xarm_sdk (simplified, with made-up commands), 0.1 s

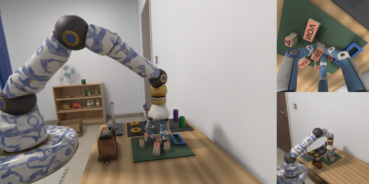R 581 -27 37, 1 -1 -100, 100 -5 1, 14, tips 0 -26 148, 6 6 147, -9 6 147. Base. Camera 413 -584 340, 15 97 -18, 99 -16 -6
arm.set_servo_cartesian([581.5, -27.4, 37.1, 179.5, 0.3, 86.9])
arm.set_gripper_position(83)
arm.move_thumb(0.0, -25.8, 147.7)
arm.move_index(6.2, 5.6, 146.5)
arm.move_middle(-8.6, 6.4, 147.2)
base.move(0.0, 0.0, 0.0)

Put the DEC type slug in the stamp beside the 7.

arm.set_servo_cartesian([581.7, -27.4, 47.2, 179.4, 0.3, 86.9])
arm.set_gripper_position(0)
arm.move_thumb(0.0, -17.7, 144.7)
arm.move_index(2.5, -2.2, 142.8)
arm.move_middle(-5.9, 3.9, 145.9)
